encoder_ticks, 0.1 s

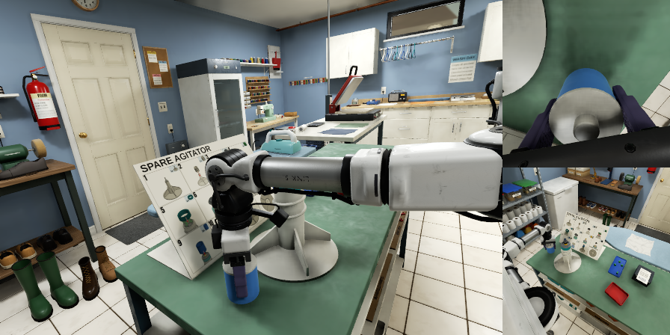R joints -102 90 94 81 90 86 143, 522 523 55, 0 1 -100, -85 53 0, 66. Torso joints 681. Base. Camera 155 719 403, 80 -53 -29, -57 -81 -9
887,3074,3114,2969,3067,3028,3678,66,681,0,0,2048

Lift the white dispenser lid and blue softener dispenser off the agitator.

889,3058,3127,2968,3080,3011,3676,56,682,0,0,2048
